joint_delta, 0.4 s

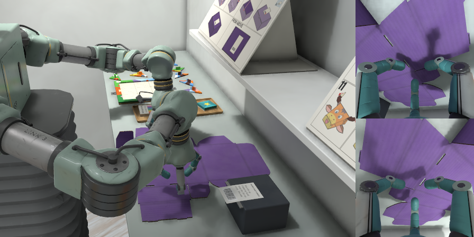R joints 76 37 -79 103 -130 101 124, 502 -129 793, 5 19 -98, 0 98 19, 44, tips 0 -30 133, 26 15 133, -26 15 133. L joints 66 35 -65 103 -142 114 114, 504 130 793, 5 -20 -98, 1 98 -20, 44, tips 0 30 133, 26 -15 133, -26 -15 133. Torso joints 255. Base. Camera 381 -949 1386, 13 89 -44, 99 -14 1

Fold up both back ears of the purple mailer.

R494492496404508468426501t500499500i500500500m500500500 L502491495401508458431501t500500500i500500500m500500500 B500500500
